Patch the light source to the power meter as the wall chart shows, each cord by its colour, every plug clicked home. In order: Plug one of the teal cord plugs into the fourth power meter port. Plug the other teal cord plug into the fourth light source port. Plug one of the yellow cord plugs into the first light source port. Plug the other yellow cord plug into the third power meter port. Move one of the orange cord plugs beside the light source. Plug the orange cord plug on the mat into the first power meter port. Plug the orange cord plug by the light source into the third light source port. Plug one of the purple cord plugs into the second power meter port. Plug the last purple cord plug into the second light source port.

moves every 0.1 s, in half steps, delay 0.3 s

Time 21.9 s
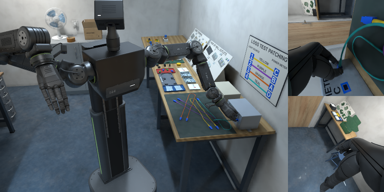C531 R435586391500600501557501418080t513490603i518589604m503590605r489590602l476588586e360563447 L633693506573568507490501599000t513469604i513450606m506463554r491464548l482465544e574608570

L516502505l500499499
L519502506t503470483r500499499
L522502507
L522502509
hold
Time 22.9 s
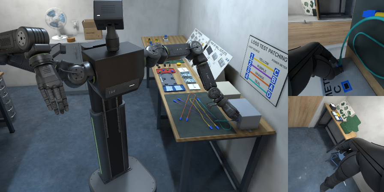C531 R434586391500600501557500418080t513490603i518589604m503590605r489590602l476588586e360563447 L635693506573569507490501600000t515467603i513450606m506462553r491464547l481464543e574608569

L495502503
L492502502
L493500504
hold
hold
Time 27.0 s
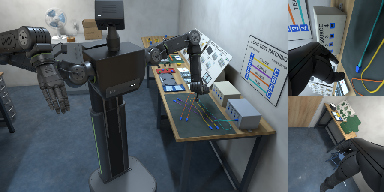C531 R435586391500600500557501418080t513490603i518589604m503590605r489590602l476588586e360564447 L598690576486570570402500480013t513479605i513442605m505464563r492466556l482467550e570593576

hold
hold
L505506488
L511514478
Re498500501 L517524471501498502500e517530480
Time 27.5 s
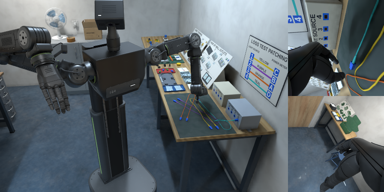C531 R435586391500600500557501418080t513490603i518589604m503590605r489590602l476588586e360563447 L597695579481570569403500474013t513479605i513442605m505464563r492466556l482467550e571596575

L518530469e522532473
Re500496500 L513532478e517532476
Re501498502 L504532487e509532486
L500528496e502528495
Re501500502 L498524501e501522497
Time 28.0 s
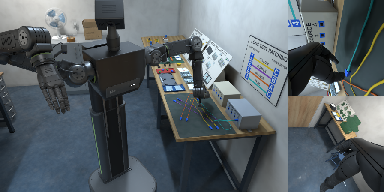C531 R435586391500600500557501418080t513490603i518589604m503590605r489590602l476588586e360563447 L600699574480569570404499473013t513479605i513442605m505464563r492466556l482467550e573601572

L498514505
L495506512
L489502519
L486502525
L482502527
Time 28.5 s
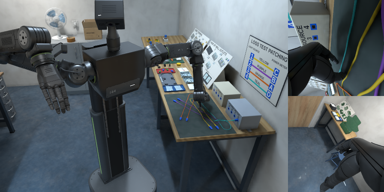C531 R435586391500600500557501418080t513490603i518589604m503590605r489590602l476588586e360563447 L600704573480569570404499473013t512479605i513442605m505464563r492466556l482467550e574606570

L482502527
L487500522
hold
hold
Lt501501500
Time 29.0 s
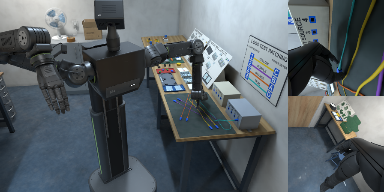C531 R435586391500600501557501418080t513490603i518589604m503590605r489590602l476588586e360563447 L598704577481569569404500473013t512479605i513442605m505464563r492466556l482467550e575604569

hold
Lt501498500
Lt500495500i500504500
L500500504499500498500
Lt500495500i500505500
Lt500495500i500505500
Li501505500
L498502501t501495500i501506500
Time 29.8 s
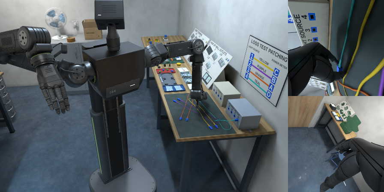C531 R435586391500600500557501418080t513490603i518589604m503590605r489590602l476588586e360563447 L597704579480569569404500473009t512475605i513444605m505464563r492466556l482467550e575603569

Lt501495500i501506500
Lt500495500i501507500
Lt500498499i501506498
Lt501494497i502510496m500500498r500500499
Lt502489495i503514494m501500497r500500497l500500498
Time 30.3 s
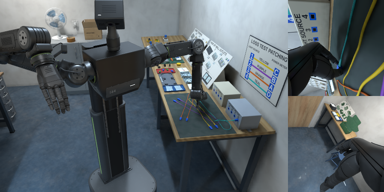C531 R435586391500600500557501418080t513490603i518589604m503590605r489590602l476588586e360563447 L598704579481570569404500473001t512470605i513448606m505464563r492466556l482467550e575602569

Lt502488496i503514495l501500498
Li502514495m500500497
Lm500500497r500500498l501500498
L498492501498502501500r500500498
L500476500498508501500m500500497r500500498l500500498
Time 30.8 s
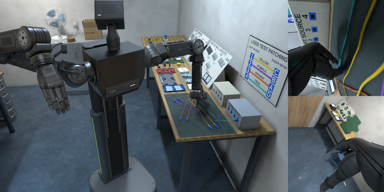C531 R435586391500600500557501418080t513490603i518589604m503590605r489590602l476588586e360563447 L598704579481569569404501473000t513468604i513449606m506464560r492466553l482467548e575603569

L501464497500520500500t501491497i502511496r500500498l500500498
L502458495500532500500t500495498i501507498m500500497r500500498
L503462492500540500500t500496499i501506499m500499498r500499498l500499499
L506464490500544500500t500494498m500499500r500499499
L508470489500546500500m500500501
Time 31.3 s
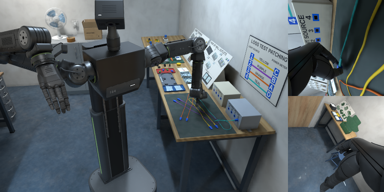C531 R435586391500600500557501418080t513490603i518589604m503590605r489590602l476588586e360563447 L598701579484570570402500478000t513469604i513450605m505463556r492466551l482467546e576598566

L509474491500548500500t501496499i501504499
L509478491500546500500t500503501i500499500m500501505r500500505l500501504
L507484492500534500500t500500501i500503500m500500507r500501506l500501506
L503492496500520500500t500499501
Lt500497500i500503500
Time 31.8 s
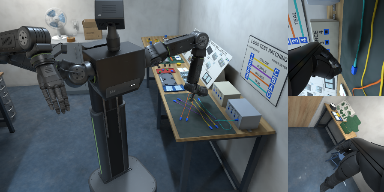C531 R435586391500600500557501418080t513490603i518589604m503590605r489590602l476588586e360563447 L600694577508570571401500511000t513465603i514455605m506463555r492466549l482466544e578588560

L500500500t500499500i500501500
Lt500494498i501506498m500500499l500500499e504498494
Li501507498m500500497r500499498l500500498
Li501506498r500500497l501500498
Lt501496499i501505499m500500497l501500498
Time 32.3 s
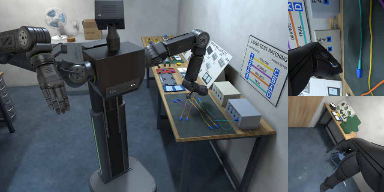C531 R435586391500600500557501418080t513490603i518589604m503590605r489590602l476588586e360563447 L601692576519570569404500526000t513466605i514456606m506463562r492467555l482467550e578586558

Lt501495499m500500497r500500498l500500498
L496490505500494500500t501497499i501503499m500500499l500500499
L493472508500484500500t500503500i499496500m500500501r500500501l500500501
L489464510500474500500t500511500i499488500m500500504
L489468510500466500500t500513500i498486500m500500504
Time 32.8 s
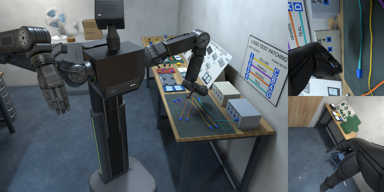C531 R435586391500600500557501418080t513490603i518589604m503590605r489590602l476588586e360563447 L602692575519570569403500526000t512466605i514457606m506463558r492466552l482467547e579586558

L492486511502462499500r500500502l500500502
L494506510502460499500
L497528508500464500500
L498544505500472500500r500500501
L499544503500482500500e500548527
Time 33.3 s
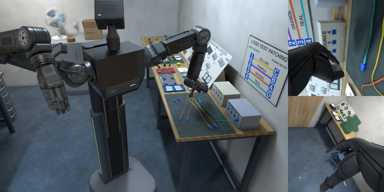C531 R435586391500600501557501418080t513490603i518589604m503590605r489590602l476588586e360563447 L600687577506570571400500508011t513477605i513444606m506463562r492466553l482467549e578581555

Le503532510
L496510502500496500500
hold
hold
hold
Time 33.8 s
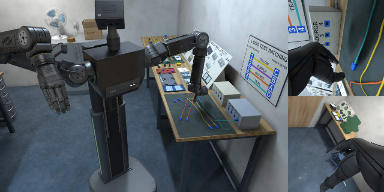C531 R435586391500600500557501418080t513490603i518589604m503590605r489590602l476588586e360563447 L599694578492569571401500488014t513479605i512442606m506463562r492466555l482467550e578589560

hold
hold
L499500503
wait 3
L500516500
L500532500
L498542501500498500500
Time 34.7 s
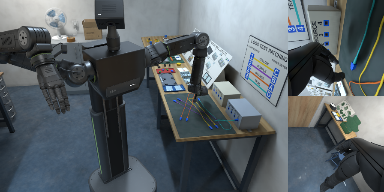C531 R435586391500600500557501418080t513490603i518589604m503590605r489590602l476588586e360563447 L599694579491569571401500488014t513479605i512442606m506463562r492466555l482467550e578589559

L499542503
L499536503
L498528501
L498516501
hold
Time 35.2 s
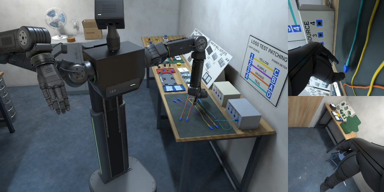C531 R435586391500600501557501418080t513490603i518589604m503590605r489590602l476588586e360563447 L599700579491569572401500487014t513479605i512442606m506463562r492466555l482467550e577597564

hold
hold
Lt500497500i500504500
L499500498t501495500i501506500
Li501507500
L497502499t501495500i501507500
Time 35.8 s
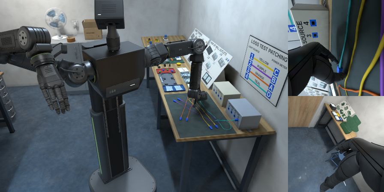C531 R435586391500600501557501418080t513490603i518589604m503590605r489590602l476588586e360563447 L599704579491569571401500487014t512479604i512442606m506463562r492466555l482467550e576601567

L498502501t500496500i501507500
Lt500496500i501508499
Lt500495500i501510499
Lt500495500i501510498
Lt500498499i501507498
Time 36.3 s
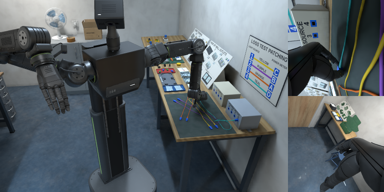C531 R435586391500600501557501418080t513490603i518589604m503590605r489590602l476588586e360563447 L599704578491569572401500487005t513473605i513448607m506463562r492466555l482467550e576601568

Lt501493497i502511496m500500499r499500499l500500499
Lt502488495i503515494m500500497r500500497l500500498
Li503516494l501500498
Lm500500497l501500498
L498502501498502501500m500500497r500500498l501500498
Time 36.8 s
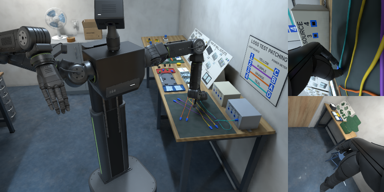C531 R435586391500600501557501418080t513490603i518589604m503590605r489590602l476588586e360563447 L599704578491569572401501487001t512471604i513451606m506463562r492466555l482467550e576601567

L498490501498504501500r500500498
L499476498498510501500m500500497r500500498l500500498
L500462496500522500500t501491498i502513496r500500498l500500498
L503458492500534500500t501494499i501509497m500500498r500500498
L504460491500542500500t500495499i500507498r499499499l500499499
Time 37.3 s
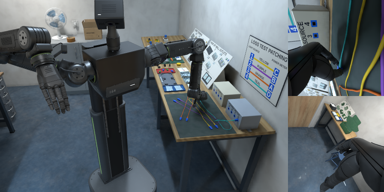C531 R435586391500600500557501418080t513490603i518589604m503590605r489590602l476588586e360563447 L599703579492570571401500488001t513470604i514452606m506463557r492467551l483467546e576601567

L506466490500546500500t501493498
L509470491500546500500m500500501r499498500l500499500
L509474491500546500500r500499501l500500501
L511478490500546500500
L510482488500546500500e503486480
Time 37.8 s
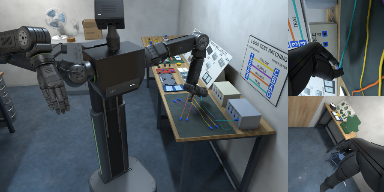C531 R435586391500600500557501418080t513490603i518589604m503590605r489590602l476588586e360563447 L601695576512570571401500516002t513472605i513452606m506463555r492466549l482466545e578590560

L512484487500546500500e504488482
L512486489500546500500e503492485
L515488490500546500500e502494490
L515490490500546500500e500498496
L517490489500546500500t501492498i501508497e498498501
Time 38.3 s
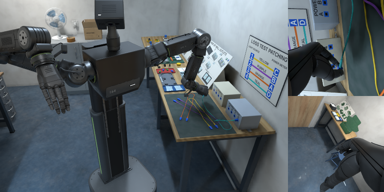C531 R435586391500600500557501418080t513490603i518589604m503590605r489590602l476588586e360563447 L604691574535570563413500549002t513472605i513452606m506463556r492465550l482466545e579586555

L515492490500546500500t501493498e494498514
L517494489499546498500t501492497i501509497e496500513
L518496491499546498500t501490497m500500499r500499499l500499499
L518498491500548500500i502511497m500500498r500499498
L520502492500548500500t501489497i502512496l500499498
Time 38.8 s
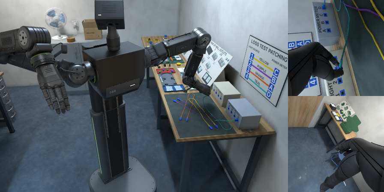C531 R435586391500600500557501418080t513490603i518589604m503590605r489590602l476588586e360563447 L608689571554570547435500576002t513472605i513452606m506463556r492465550l482466545e579585555

L520504492500546500500t501490497m500500498r500499498e495512521
L523506493500546500500t501489496e494514523
L525508492500546500500t501488496i502513495
L527512495500544500500t502489497i502511496l500500499
L528518497500530500500i502512496
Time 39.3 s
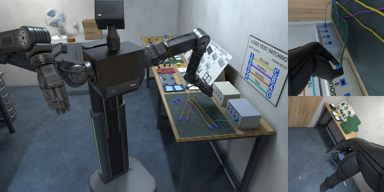C531 R435586391500600501557501418080t513490603i518589604m503590605r489590602l476588586e360563447 L613689568567569525465500594001t513471604i513452606m506463554r492464548l482465544e579586557

L528522497t501492498i501509497
L520516499i501507498l501500501
L509508500t500494498i501506498m500500501r500501501
Lm500500502r500501502l501501502
Li501507498m500500503
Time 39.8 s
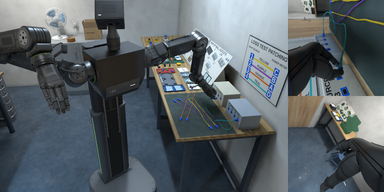C531 R435586391500600500557501418080t513490603i518589604m503590605r489590602l476588586e360563447 L620693566571569509488500599001t513471605i513452606m506463553r492464547l481465543e578591562

hold
hold
hold
L509498500498504501500
L515498499496508502500
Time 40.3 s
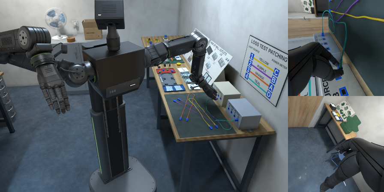C531 R435586391500600500557501418080t513490603i518589604m503590605r489590602l476588586e360563447 L621693566571569509488500599002t513471604i513452606m506463556r492465549l482466545e578592563

L519498502496510502500
L517498503497508504500
L513498504
L510498502
L507498501
L507498501
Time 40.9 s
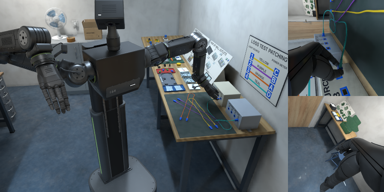C531 R435586391500600500557501418080t513490603i518589604m503590605r489590602l476588586e360563447 L624693566571570504493501600002t513471604i513452606m506463556r492465549l482466545e577593563

L507498501
L507498501
L507500501
L508500503t500493498r500501501l500500501
Lt500492498i501509497
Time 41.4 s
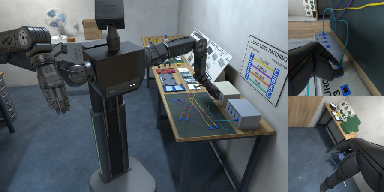C531 R435586391500600500557501418080t513490603i518589604m503590605r489590602l476588586e360563447 L626693566570571503494501600002t513471604i513452606m506463556r492465549l482466545e577594564

L505500502t500491497i502510496m500500499r500500499l500499500
Lt500490497i502511496m500500498l500499499
Lt500489497i502512496l500500498
Lt500488496i502513495m500500498r499499498l500500498
Lt500485495i503517494l500500499
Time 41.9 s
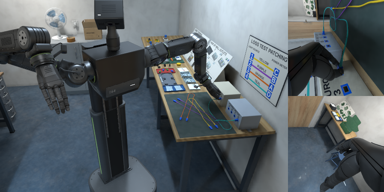C531 R435586391500600500557501418080t513490603i518589604m503590605r489590602l476588586e360563447 L627693566570571503494502600001t514471604i513452606m506463556r492465550l482466545e577594564

L506500504t501476489i505526487
L509500504t503468483i506533480
L511500503
L513500504
L516502505i507533479
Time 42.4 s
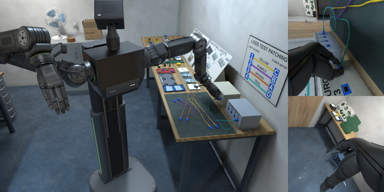C531 R435586391500600500557501418080t513490603i518589604m503590605r489590602l476588586e360563447 L627693566570571503494502600000t514470604i516452606m506463554r491464547l482465543e577594564

L519504506m500500499
L522504507
L523504506
Lt499471484i507535479
L521506505499500498500t500472485
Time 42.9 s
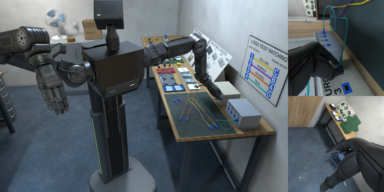C531 R434586391500600501557500418080t513490603i518589604m503590605r489590602l476588586e360563447 L628693566570571503494502600000t516469604i514452606m506463553r491464547l482465543e577595564

L518506504
hold
hold
L513504503t499480491i505527487
L506502504t499494498i501508498
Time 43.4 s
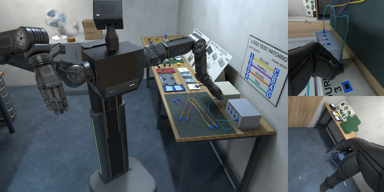C531 R434586391500600501557500418080t513490603i518589604m503590605r489590602l476588586e360563447 L629693567570571503494502600000t518467603i514450606m506463553r491464547l482465543e577596565

L502500504t500501500i500499500
L496500502t500501500i500499500
L490504498t500502500i500499499
L482506496t500502500i500499499
L477506494t498506500i499495499m500500502r500500501l500500501
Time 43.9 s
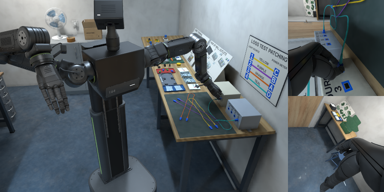C531 R435586391500600500557501418080t513490603i518589604m503590605r489590602l476588586e360563447 L629693567571571503494502600000t519468603i513448607m506463553r491464547l482465543e577595565

L477504494t496507501i499496499m500501504
L485502497t496505501i500499499m500502504r500502505l501502505
Lt497501501i500501500m500500504r500501503l500501503
L497500499t498500500m500500503
Li500501500r501501503l500500501
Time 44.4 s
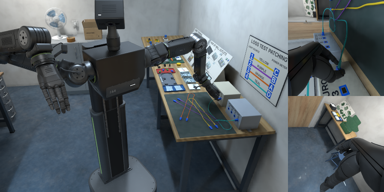C531 R435586391500600500557501418080t513490603i518589604m503590605r489590602l476588586e360563447 L625694566571571503494502600009t516475604i513444605m506463555r491464548l481465544e577595564

Lt499500500m499500502
Lr500501503l501500501
Lm500500502r500500502l501500502
L499500498t499496500i500505500m500500503
L498500496
L497502495t500496500i500505500l500500501
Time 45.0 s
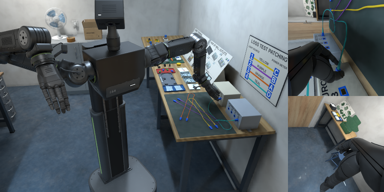C531 R435586391500600500557501418080t513490603i518589604m503590605r489590602l476588586e360563447 L625694566571571503494502600008t513475604i513445605m505464560r492467554l482467548e577595564

L498500496t500496500i500505500
Lt500501500i500505500
Li500505500
L500498500t501499500i501505500
L499496503t501493499i501505498m500500499
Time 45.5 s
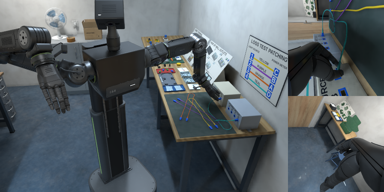C531 R435586391500600500557501418080t513490603i518589604m503590605r489590602l476588586e360563447 L625695565571571503494502600002t512472605i513452606m505464562r492466555l482467550e577595565

L500494504t501490498i501506497m500500497r500500498l500500498
L503496505i501505497
L505496506t500488497i501507498m500500497r500500497
L509498504t500486496i501507497m500500497l501500498
L513498503t500485495i501509496r500500498
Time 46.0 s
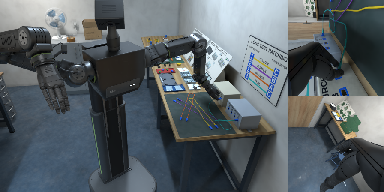C531 R435586391500600500557501418080t513490603i518589604m503590605r489590602l476588586e360563447 L625694565570571503494502600000t513472605i514457605m505464560r492466554l482467549e577594564

L517500503t500485495i502512495m500500497r500500498l501500498
Lt500484494i503514494r500500498l500500498
L517502503t500483494i503515494m500500497r500500498
Lr500500498l500500498
Lm500499498r500499498
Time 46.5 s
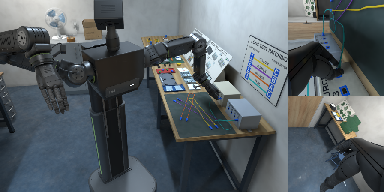C531 R434586391500600501557500418080t513490603i518589604m503590605r489590602l476588586e360563447 L625694566570571503494502600000t514470605i514456606m505464556r492467551l483467546e577595564

L516502501i503515493l500499498
hold
Lm500499499r499499499
L520504499
L521506498
L522506500
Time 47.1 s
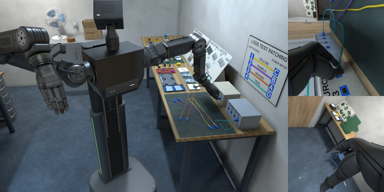C531 R434586391500600501557500418080t513490603i518589604m503590605r489590602l476588586e360563447 L625694566570571503494502600000t514470605i514458605m505463553r492466548l482466543e577595565

L521504501
L523504502
L525504501
hold
hold
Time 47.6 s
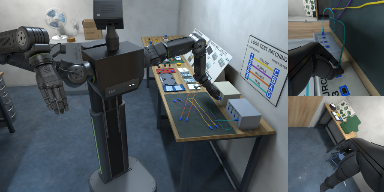C531 R434586391500600501557500418080t513490603i518589604m503590605r489590602l476588586e360563447 L626694566570571503494502600000t514470605i514457605m505462553r491465548l482466543e577595565

L513504500
L504502498
L495502498
L489500497
hold
hold
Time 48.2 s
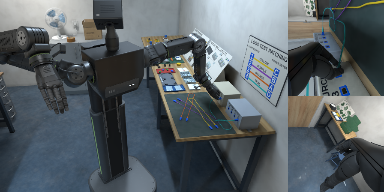C531 R434586391500600500557500418080t513490603i518589604m503590605r489590602l476588586e360563447 L626694566570571503494502600000t514470605i514457605m505462553r491465548l482466543e577595565

L494496496t502485494r500499499l500499500
hold
hold
Lt502488496i502509496
Lt500497500i500501500
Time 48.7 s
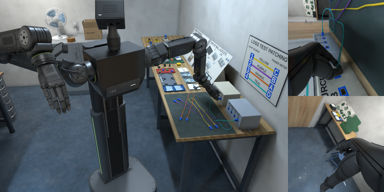C531 R436586391500600500557501418080t513490603i518589604m503590605r489590602l476588586e360563447 L625695566571571503494502600000t513469604i514458605m505462552r491465548l482466543e577595565

L497494499t499502501i499497501
L497494499t499503500i499497500
L496488500t499502500i499497500
L491478500t499502499i500497500
L487456500t499505499i499492500m500500501r500501501l500501501
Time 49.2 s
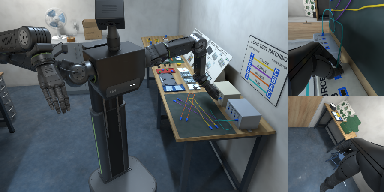C531 R435586391500600500557501418080t513490603i518589604m503590605r489590602l476588586e360563447 L625694565571571503494502600000t514470605i514458605m505462552r491464547l482465543e577595565

L481434498t499510499i499486500m500503503l500501503
L461416495t500508500m500501503r500501505l501502504e501426459
L440406493t500503501i499493501m500500505r500501504l500501503e487408471
L419408490m500500505e472402490
L410418492500500500500t500499500m500500505r500500502l500500501e461408507
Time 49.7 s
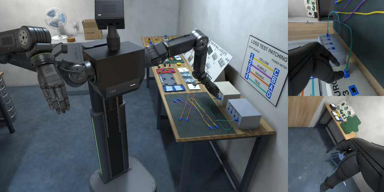C531 R435586391500600500557501418080t513490603i518589604m503590605r489590602l476588586e360563447 L623686565571571503494502600010t513478604i513447605m505464554r492465548l482466545e578589561

L430446495m500500504l501500501e469438509
L461474498m500500502r500500502l501500501e481470507
Lm500500502l500500501
Lr500500502l500500501
Ll500500501
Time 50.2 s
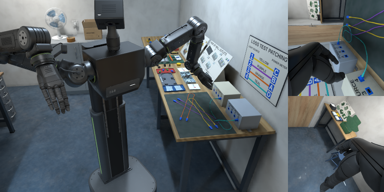C531 R435586391500600500557501418080t513490603i518589604m503590605r489590602l476588586e360563447 L607670563571570503494501600014t513479604i513442606m505464561r492466553l482467548e573570558

Ll500500501
Lr500500501e487492522
Le471486544
Ll501500501e460484559
Le457488560
